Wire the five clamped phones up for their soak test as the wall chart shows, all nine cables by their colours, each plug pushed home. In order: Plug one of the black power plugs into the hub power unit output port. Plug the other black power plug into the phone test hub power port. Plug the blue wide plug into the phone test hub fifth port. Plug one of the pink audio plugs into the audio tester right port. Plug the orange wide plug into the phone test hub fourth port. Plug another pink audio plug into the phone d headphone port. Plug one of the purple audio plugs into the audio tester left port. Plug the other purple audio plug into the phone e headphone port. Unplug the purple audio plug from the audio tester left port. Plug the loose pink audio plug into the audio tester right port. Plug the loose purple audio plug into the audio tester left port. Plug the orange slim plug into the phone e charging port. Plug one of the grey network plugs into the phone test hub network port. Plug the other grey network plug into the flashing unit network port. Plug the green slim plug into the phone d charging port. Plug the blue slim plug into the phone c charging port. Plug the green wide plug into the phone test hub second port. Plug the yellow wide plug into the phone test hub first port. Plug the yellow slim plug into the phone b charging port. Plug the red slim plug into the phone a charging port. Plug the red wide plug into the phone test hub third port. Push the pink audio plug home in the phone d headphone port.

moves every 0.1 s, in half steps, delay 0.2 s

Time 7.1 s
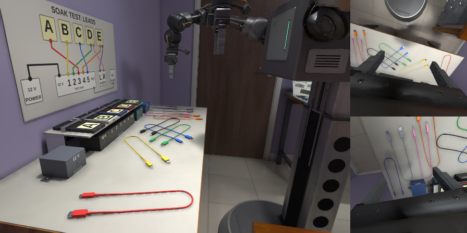C516 R493527544500600500489500401110e546438570 L534496432500600500489500401110e546396376

hold
B505500498
B518500492
B533500485
B542499481
B541499481
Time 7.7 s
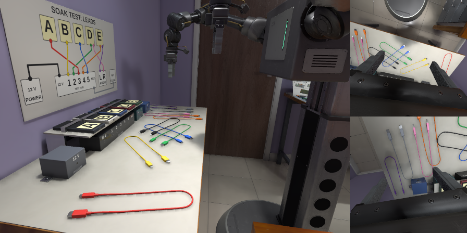C516 R490526547499600500487500401110e541438573 L528495435499600500487500401110e537396378

B530500486
B513500495
hold
hold
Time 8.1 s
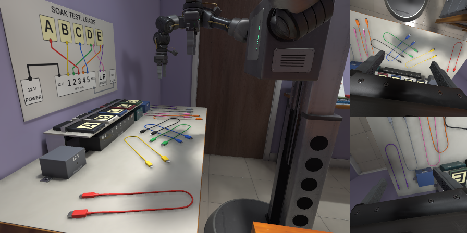C516 R477529556501600500483500401110e533438578 L510496442501600500483500401110e521396384

hold
hold
hold
hold
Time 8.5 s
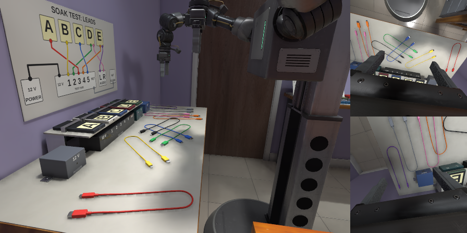C516 R482526554499600500483500401110e534438578 L516495441499600500483500401110e522396384

hold
hold
hold
hold
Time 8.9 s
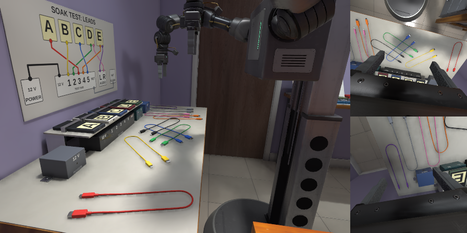C516 R480527555500600500483500401110e533438578 L513496441500600500483500401110e522396384

hold
L495502502500498500500
L497500501502492501500
L497500501504484500500
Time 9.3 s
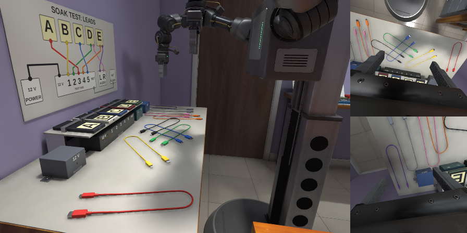C516 R479527555500600500483500401110e533438578 L513496441500600500484500401110e522396384

L493500501506474501500e486514483
L485504504509464500500
L481504504511456500500
L478506506513446499500e477528468
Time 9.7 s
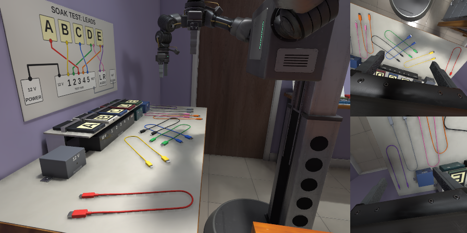C516 R480527555500600500483500401110e533438578 L512496442499600504500504400110e519399381

L477504503516438498500e475534463
L472506503517430497500e472540459
L468506499518426495500e473540457
L464506497518420493500e473546453
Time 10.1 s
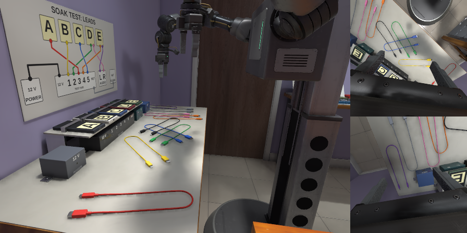C516 R480527555500600500483500401110e533438578 L507497443497599514541514410110e515405374

L460506496521412492500e476548450
L458510492523408488500e479552449
L457510488524406486500e481552448
L456510481524406485500e484554447
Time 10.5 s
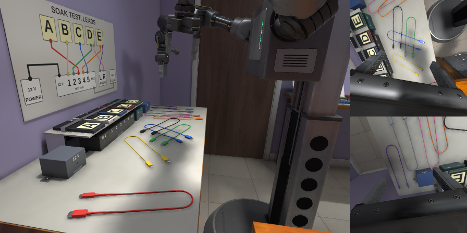C516 R480527555500600500483500401110e534438578 L499498442492597524585519450110e510414365

L453512477525404483500e486558448
L453514473526404481500e492556448
L455514469524404480500e495554452
L456514465524408480500e499552453
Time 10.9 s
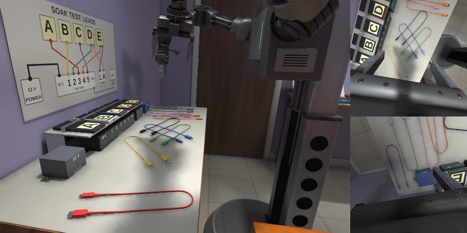C516 R480527555500600500483500401110e533438578 L489501437483593534597509524110e507426354

L460514462524412480500e501550454
L462516461523418482500e503546458
L467516461521424483500e505542459
L471516463520430485500e506540466
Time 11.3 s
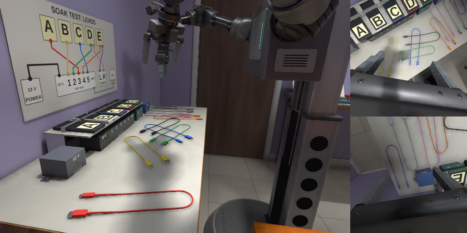C516 R480527555500600500483500401110e533438578 L482504430476590536571491570110e507436345

L474512464519438487500e509534469
L479512469516448488500e510526474
L482510470513458490500e508524477
L486508476510468493500
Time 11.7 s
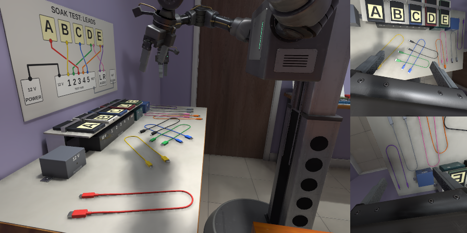C516 R480527555500600500483500401110e534438578 L476507423469588536534475591110e509443339

L491506485506476496500
L496502494503486497500
hold
L500500500
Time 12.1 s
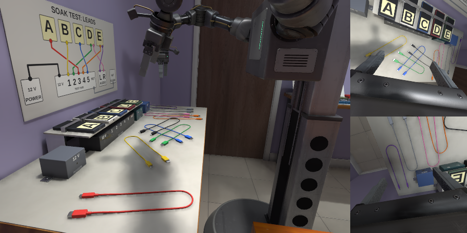C516 R480527555500600500483500401110e533438578 L474508420466588534516469594110e510445336

hold
hold
R501498498500498500500
R506494496501482498500
R510490491502464495500
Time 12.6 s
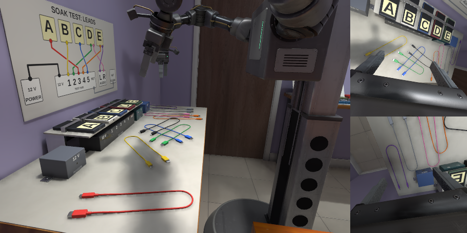C516 R480527555500600500483500401110e533438578 L474508420466588534515469594110e510445336

R514488489505450493500
R513488486508442492500 L501500498
R512486488508440492500
R511486490510438493500e495470472
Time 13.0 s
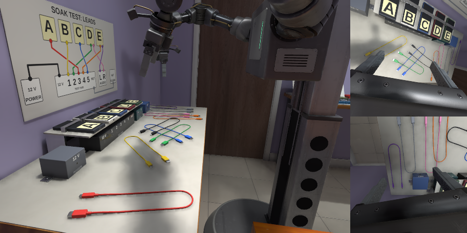C516 R482525553503600504514503401110e532435575 L474508420466588534516469594110e510445336

R513488490509440495500e498470475
R511488490509440495500e502470477
R511488490508440497500
R509486491510440498500
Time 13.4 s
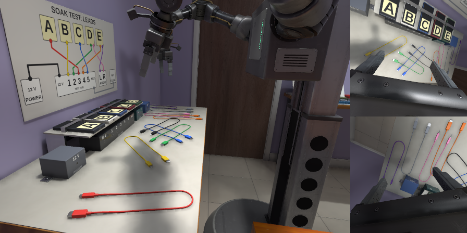C516 R484523551504599511554507416110e532430570 L474508419466588534516469594110e510445336

R509486491511440500500
R509488491511440500500
R509488491510440502500
R507488490508438501500
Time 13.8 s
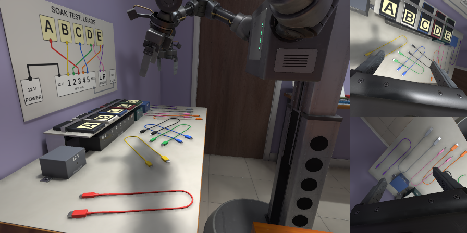C516 R486520549498598519584512446110e533425567 L474508419466588534516469594110e510445336

R505488489507440503500e513490510
R506488487509440504500e513494515
R506488487508440506500e517492516
R506488487508440506500e521486516
